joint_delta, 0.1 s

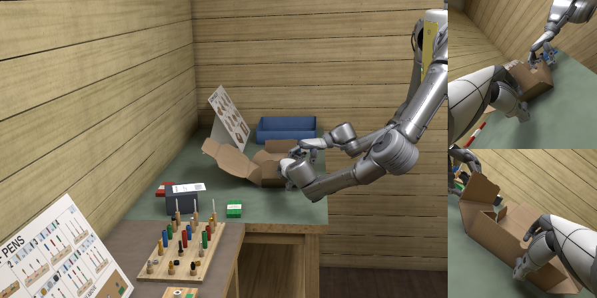R joints 0 27 -39 97 -39 -30 67, 572 -166 48, 49 9 -87, 85 17 49, 27, tips 15 21 122, 17 81 123, 7 47 80, -11 43 71. L joints 30 34 -63 70 -24 28 56, 605 43 54, 26 -52 -81, -21 79 -57, 5, tips 17 -36 122, 18 -66 124, 7 -47 80, -11 -44 71. Torso joints 915. Base. Camera 500 1900 720, 17 -95 -27, -99 -16 -5

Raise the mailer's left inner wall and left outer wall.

R500500500500500500500499t500500500i500500500m500500500r500500500 L497494502486503509490495t501495500i501505500m500500500r500500500 B500500500
